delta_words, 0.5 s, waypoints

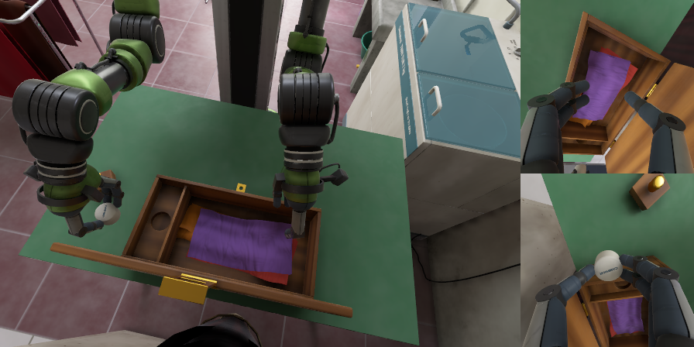R -275 521 179, 0 100 0, 27 0 96, 32, tips 0 -25 145, 12 25 147, -12 24 146. L 89 488 169, -3 98 -17, 13 -17 -98, 50, tips 0 34 146, 12 -33 147, -12 -33 147. Base. Camera 651, 7 88 47, 100 -8 0

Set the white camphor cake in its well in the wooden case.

R right 90 down 29 away 6 ccw 4 close 14t500510497i500490498m500492498 L tipaway 0 close 1t500500500i500500500m500500500 B500500500
